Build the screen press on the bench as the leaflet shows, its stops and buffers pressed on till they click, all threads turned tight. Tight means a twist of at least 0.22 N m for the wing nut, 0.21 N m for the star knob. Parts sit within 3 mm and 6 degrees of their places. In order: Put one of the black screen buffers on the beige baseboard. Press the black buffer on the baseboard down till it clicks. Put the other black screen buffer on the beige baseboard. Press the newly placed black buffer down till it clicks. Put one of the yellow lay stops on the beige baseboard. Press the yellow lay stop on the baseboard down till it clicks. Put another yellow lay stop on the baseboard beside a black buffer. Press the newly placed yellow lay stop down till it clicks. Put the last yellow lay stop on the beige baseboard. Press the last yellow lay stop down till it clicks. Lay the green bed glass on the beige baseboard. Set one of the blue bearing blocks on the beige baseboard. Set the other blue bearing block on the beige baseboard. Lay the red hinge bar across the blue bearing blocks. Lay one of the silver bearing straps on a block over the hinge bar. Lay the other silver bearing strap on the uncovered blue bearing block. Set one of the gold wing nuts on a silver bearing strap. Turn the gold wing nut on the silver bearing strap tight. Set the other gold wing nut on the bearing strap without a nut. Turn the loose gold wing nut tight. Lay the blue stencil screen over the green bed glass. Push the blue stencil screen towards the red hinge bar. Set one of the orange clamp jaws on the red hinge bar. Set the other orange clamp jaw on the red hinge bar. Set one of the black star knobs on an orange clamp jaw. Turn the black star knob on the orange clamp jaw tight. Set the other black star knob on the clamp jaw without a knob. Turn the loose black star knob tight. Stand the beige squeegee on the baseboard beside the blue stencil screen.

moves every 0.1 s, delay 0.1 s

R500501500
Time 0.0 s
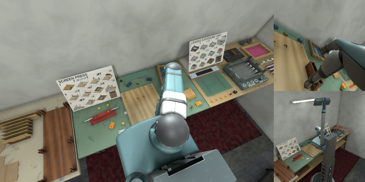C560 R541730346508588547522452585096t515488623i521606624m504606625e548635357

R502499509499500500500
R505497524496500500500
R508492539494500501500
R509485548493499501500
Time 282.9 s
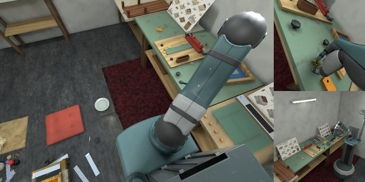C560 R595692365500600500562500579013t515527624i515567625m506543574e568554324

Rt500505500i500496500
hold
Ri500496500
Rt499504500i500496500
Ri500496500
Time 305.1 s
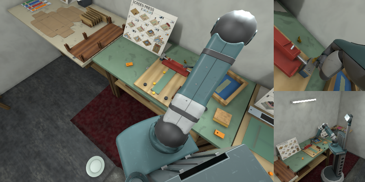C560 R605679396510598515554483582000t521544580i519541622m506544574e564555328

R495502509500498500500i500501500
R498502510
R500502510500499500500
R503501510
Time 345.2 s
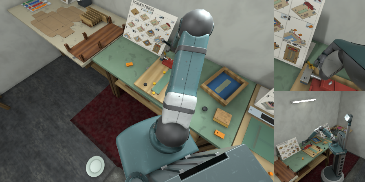C560 R559672438469591529567499574000t522544581i517548624m506543575e545562342

R500495506498484485500i500498500
R500497507498482483500i500499500
R499499506498482483500
R499500506498482482500i500501500
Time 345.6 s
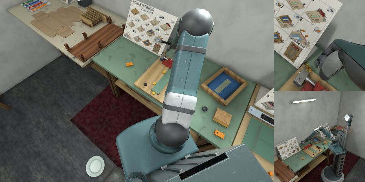C560 R560670440483596521548489587000t521544580i517547624m506543575e545562341

R499502506498482483500
R498505505499485486500
R498506504499489490500
R499504502500494494500i500502501
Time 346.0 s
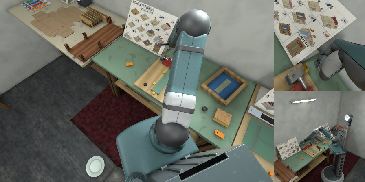C560 R560671442501598517523483596000t521544580i518545624m506543575e544563343

R500502500500498498500
hold
hold
R498508499
R497515499500500501500
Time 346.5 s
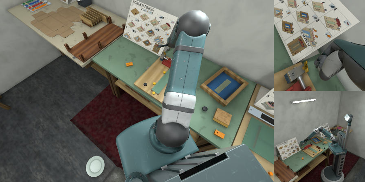C560 R560671442504598517519483597000t521544580i518547624m506543575e544564343

R497518499
R499516499
R502510496
R504504494500501500500
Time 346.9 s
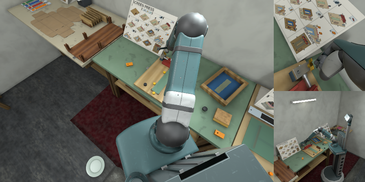C560 R559677442503599517519483597000t521544580i518547624m506543575e544567346

R502501492
R500501491
R496501492
R494501493500499500500
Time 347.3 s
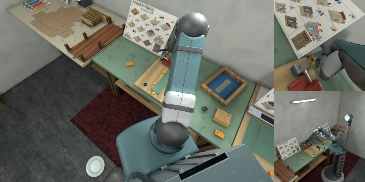C560 R560678439503599517520483596000t521544580i518547624m506543575e544566345

R492501495
R490501497500498500500i500499500
R488501500500498500500i500498499
R487501503500498500500
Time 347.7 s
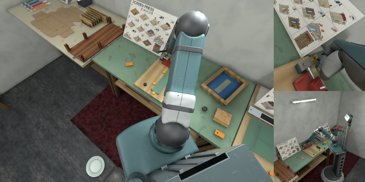C560 R557678437503598517519483597000t521544580i517549625m506543575e543564344

R488502506500498500500
R491502507i500501500
R494501509500499500500
R495501510500499500500
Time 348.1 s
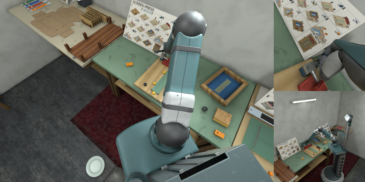C560 R553678438503598517517483597000t521543580i518544623m506543575e542565345

R499501510i499503501
R502501510i499504501
R505501509
R508501508500501500500i499505502
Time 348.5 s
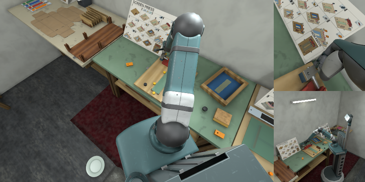C560 R553678442503599517516483597000t521543581i518543623m506543575e541567346

R510501504i499506502
R510501501500502500500i499506502
R509502498i498507502
R508502496500501500500i498507502
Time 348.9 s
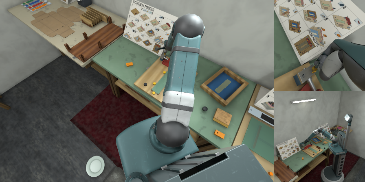C560 R556678444503599517517483597000t521544580i518545624m506543575e543568347

R507502495500501500500i498507502
R507501495500501500500
R506501494500501500500
R505501492500501500500
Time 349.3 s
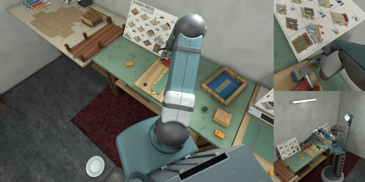C560 R559678442503599517519483597000t521544580i516553626m506543575e544568346

R503502491i500501500
R500502490
R496501491i500498499
R493501492i500497499
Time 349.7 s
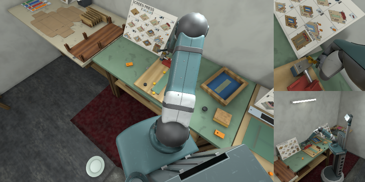C560 R560678439503598517520483596000t521544580i516555626m506543575e544566345

R491501495500499500500i500496499
R489501497500498500500i500496499
R489501500500498500500i501496498
R488501504500498500500i501496498
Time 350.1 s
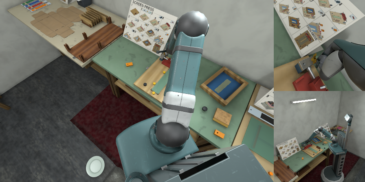C560 R557678437503598517519483597000t521544580i517551625m506543575e543565344

R487502507500498500500i501496498
R489502508500498500500i499503501
R493501509i499504502
R495501510500499500500
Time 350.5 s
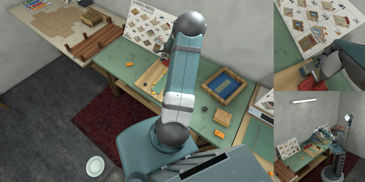C560 R553679438503598517517483597000t521544580i518544622m506543575e542565345

R499501511
R502501511i499502501
R505502509
R507501508500501500500
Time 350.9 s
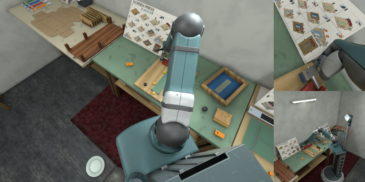C560 R553679442503599517516483597000t521544580i518544623m506543575e541567346

R509501505i499504501
R510501501500502500500i499504502
R509501498
R508501496500501500500i499504501
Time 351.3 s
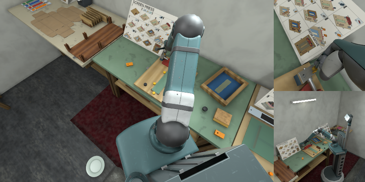C560 R556679444503599517517483597000t521544580i518545624m506543575e543568347

R507502495500501500500i499504501
R507502495500501500500i499504501
R506501494500501500500i499505501
R505501493500501500500i500498500
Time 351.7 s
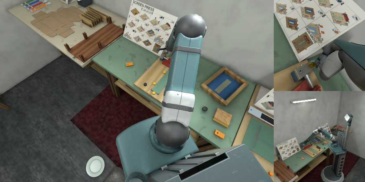C560 R559679442503599517519483597000t521544580i517551625m506543575e544568346

R503501491
R501501490i501493498
R499501493i501492498
Ri501493498
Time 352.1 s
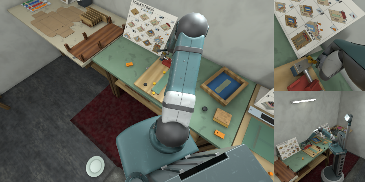C560 R560679439503599517520483596000t521544580i516553626m506543575e544566345

hold
hold
Ri501495498
R498501499
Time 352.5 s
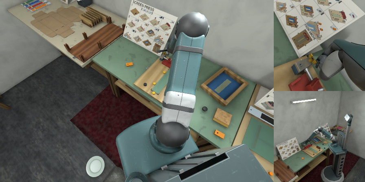C560 R560679438503599517520483596000t521544580i517549625m506543575e544566345

R496501497
R493500495500499500500i501495498
R491500495i500496499
R490500497500498500500i501494498
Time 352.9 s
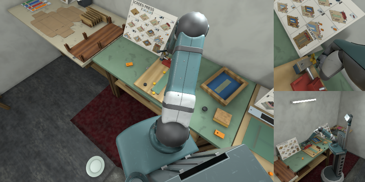C560 R558679437503599517519483597000t521544580i517548624m506543575e544565344

R489500500i501495498
R488500504500498500500i500497498
R490501506i500498499
R492501507500498500500
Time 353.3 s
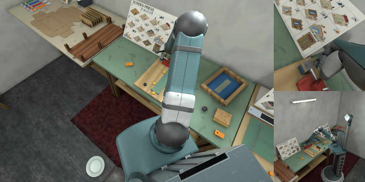C560 R555679437503599517517483597000t521544580i518543622m506543575e542565344

R494501508
R496501510
R500501511
R503502510i499503501
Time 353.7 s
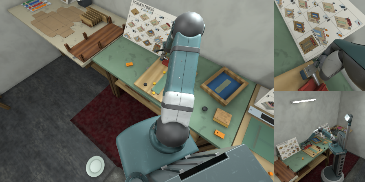C560 R552678440502599517516483597000t521544580i519540621m506543575e541566346

R505502508
R507502506501501500500i499505502
R510501504501502500500
R510501501
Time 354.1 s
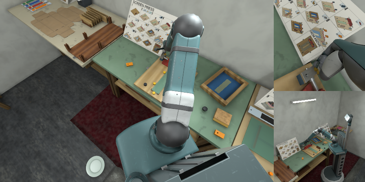C560 R554679443503599517516483597000t521544580i519539620m506543575e542568347

R510502498500501500500
R509502496500501500500i499505502
R509503495500501500500
R508503494499501500500
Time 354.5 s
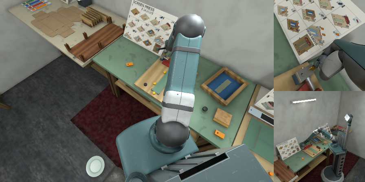C560 R557678443503598517518482597000t521544580i518543622m506543575e544568347

R507502493499501500500
R505501491500501500500
R502501490i501496499
R499502490
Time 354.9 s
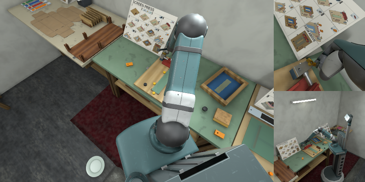C560 R560679441503598517520483596000t521544580i517548624m506543575e544567346

R496502491i501494498
R493502492500499500500i501492497
R491501494i501492496
R489501497499498500500i501492496
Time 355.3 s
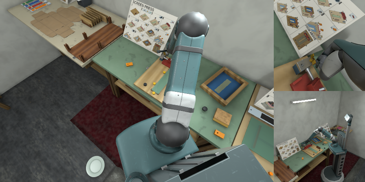C560 R558679438503598517520482596000t521544580i517547624m506543575e544565344

R489501500i501493497
R490501503500498500500
R491501505
R492501507500499500500
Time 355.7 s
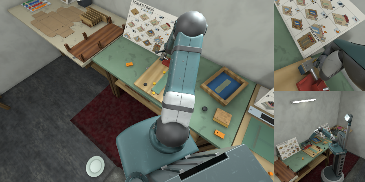C560 R555679437503599517517483597000t521544580i519539621m506543575e542565345

R494501508500499500500i500498499
R497502509
R499502510i500499500
R503502510i500502501
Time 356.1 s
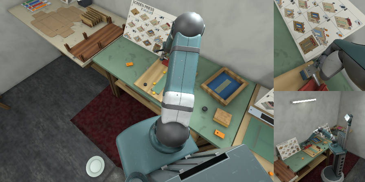C560 R552679440502599517516483597000t521543580i519537620m506543575e541566346

R506502508i499503501
R508501506500501500500i499504501
R510501503500502500500i499503501
R511501500i499506503
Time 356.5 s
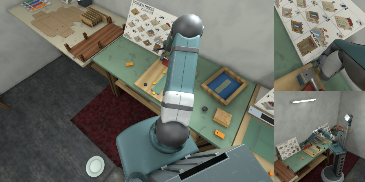C560 R554679443503599517516483597000t521544580i519538620m506543575e542568347

R510502498
R509503496500501500500
R509503495500502500500i499505502
R509504494
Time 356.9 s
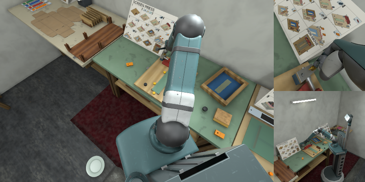C560 R557678443503598517518483597000t521544580i519540621m506543575e544568347

R509504492i499505502
R507503491500501500500
R502501491i499500500
R497501490i500497499
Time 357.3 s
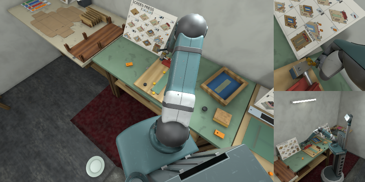C560 R560679441503598517520483596000t521544580i517547624m506543575e544567346

R495501491
R493502492499499500500i501494498
R491502494499498500500i501492497
R490502496i501493497
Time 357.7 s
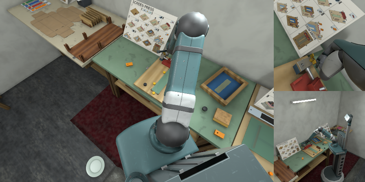C560 R558679437503598517520483596000t521544580i517549625m506543575e544565345

R489501499500498500500i501493497
R487501503i501493497
R488501506500498500500
R489501507500498500500i501494498
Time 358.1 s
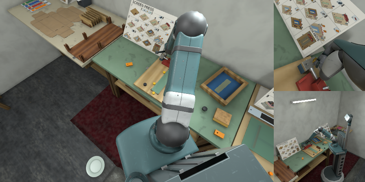C560 R555679437503599517518483597000t521544580i518545623m506543575e542565345

Ri500498499
Ri500499500
Ri500501500
R502501501i500502501
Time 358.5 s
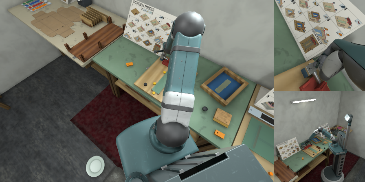C560 R553679438503599517516483597000t521543581i519537620m506543575e542566345

Ri499503501
R502501500
hold
R502501504i499505502
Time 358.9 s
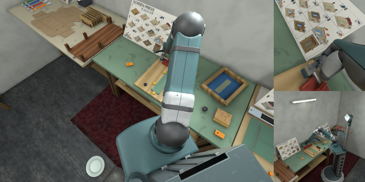C560 R553679438503599517516483597000t521543580i519537619m506543575e542566345

R501501509i499506503
R502500511
R502500512i498509505
hold
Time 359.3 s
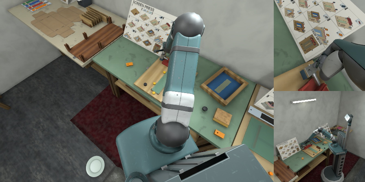C560 R553679440502599516516484597000t521543580i520532617m506543575e542567346

Ri497514507
Ri497513507
Ri496516508
R502500504
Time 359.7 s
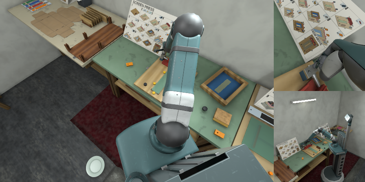C560 R553679441502599516516483597000t521543581i521530615m506543575e542567347

R501500496i496519509
R500499490i496518509
R500498487i496517508
R502494490i497514506
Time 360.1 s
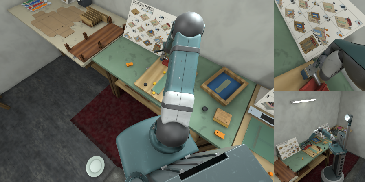C560 R552679439502599517516483597000t521544580i519538619m506543575e542565345

R505488498
R506485506500501500500i498507502
R509489512i499504501
R511496512500502500500i500498500
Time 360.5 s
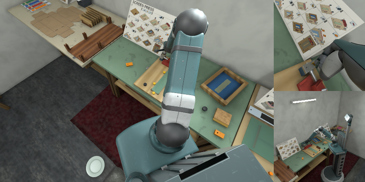C560 R553674437503599517517483597000t521544580i517550625m506543575e541562343

R507500508i500499500
Ri501496499
Ri500498499
hold
